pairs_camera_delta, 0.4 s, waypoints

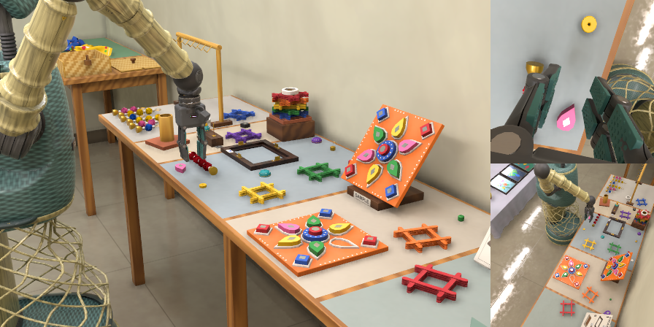R -156 -33 1905, 4 94 33, -92 16 -35, 40. Base. Camera 1487, -3 -94 -34

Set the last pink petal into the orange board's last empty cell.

position x=-45 y=-5 z=+75 rotation rx=+0.7 ry=+5.7 rz=+2.2 | base forward=+0 left=+0 turn_left=+0.0
